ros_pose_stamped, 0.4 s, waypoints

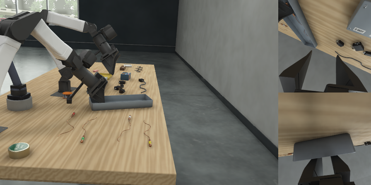R 330 116 17, 66 33 -68, -46 89 0, 24. L 310 320 121, 63 -14 -76, -13 95 -29, 75. Camera 684 -945 377, -17 95 -26, 98 18 4
right_pose: {position: {x: 0.3300, y: 0.1161, z: 0.0170}, orientation: {x: -0.216, y: 0.890, z: 0.092, w: 0.390}}
right_gripper: {position: 0.0236}
left_pose: {position: {x: 0.3103, y: 0.3204, z: 0.1207}, orientation: {x: -0.109, y: 0.933, z: -0.115, w: 0.324}}
left_gripper: {position: 0.0750}

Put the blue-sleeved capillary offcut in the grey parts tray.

right_pose: {position: {x: 0.3239, y: 0.1032, z: 0.0305}, orientation: {x: -0.223, y: 0.898, z: 0.071, w: 0.373}}
